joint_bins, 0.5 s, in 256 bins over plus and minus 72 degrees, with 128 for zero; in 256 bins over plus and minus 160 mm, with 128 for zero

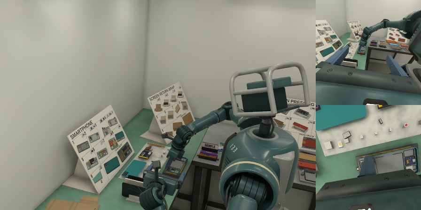R joints 78 65 -95 119 -119 68 60, 442 -274 39, 32 0 -95, 0 -100 0, 0. L joints 11 31 4 128 -69 76 -47, 343 110 255, 5 -99 -10, -99 -4 -10, 110. Torso joints 378. Base. Camera 67 1150 936, 28 -89 -36, -94 -32 6

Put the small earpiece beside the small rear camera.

139 129 131 114 148 127 93 35 127 128 129 129 128 128 128 255 129 128 128 128
